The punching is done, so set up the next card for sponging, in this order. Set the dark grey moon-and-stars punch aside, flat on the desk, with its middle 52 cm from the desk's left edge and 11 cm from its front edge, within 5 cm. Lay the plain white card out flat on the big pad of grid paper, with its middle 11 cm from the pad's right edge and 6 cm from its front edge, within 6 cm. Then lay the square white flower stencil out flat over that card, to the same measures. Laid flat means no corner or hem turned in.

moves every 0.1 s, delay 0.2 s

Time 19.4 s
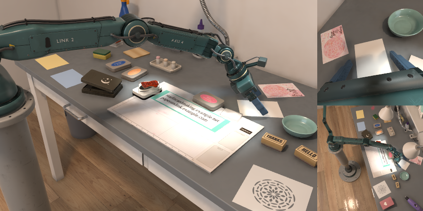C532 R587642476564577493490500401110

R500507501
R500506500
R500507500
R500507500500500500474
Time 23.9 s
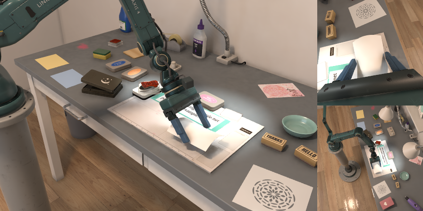C532 R526638427545577454429500430084

hold
hold
hold
hold
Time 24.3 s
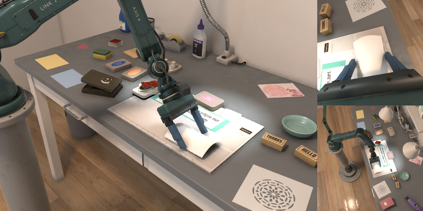C532 R525641428545577455429500430107

hold
R501489499498499500497
R503477496496496501475
R509470489489487504500
R516471480481479508467
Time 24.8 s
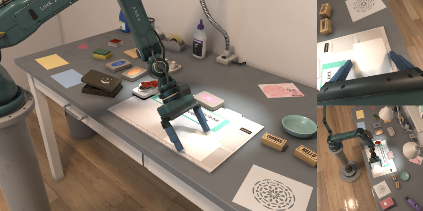C532 R525639428545576454430499429110

R522476474475473510500
R525483472474472510491
R526491471474471510500
R528497469474471510493
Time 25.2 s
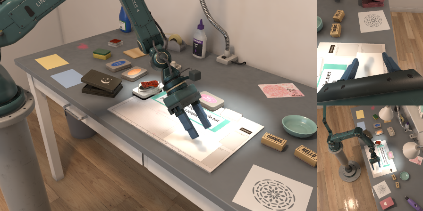C532 R531629421551569450453473416060

R528501469474471510500
R528502469474471509494
R528503469474471510500
R529503470474471510494
